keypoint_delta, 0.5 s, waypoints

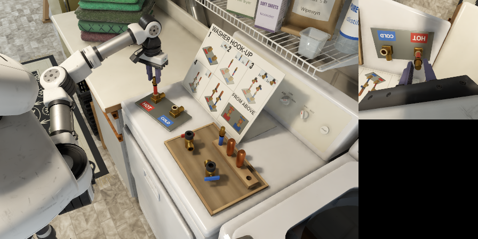R -101 690 945, 1 100 1, -86 0 51, 26. Base. Camera 1730, 0 70 72, 100 0 0

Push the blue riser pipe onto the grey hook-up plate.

R504449495509500496493501505 B500500500
